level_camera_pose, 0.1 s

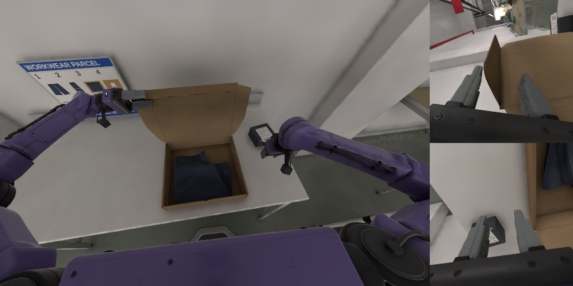R 223 508 306, -2 97 26, -100 0 -10, 40. L -255 336 440, 99 1 15, -6 93 37, 57. Base. Head -6 54. Camera 741, 0 81 58, 100 0 0
R556627327498597526400500490040 L436584360599501515494593537057 B500500500 E500500

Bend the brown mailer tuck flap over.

L436584360599501515494593537056 E499500
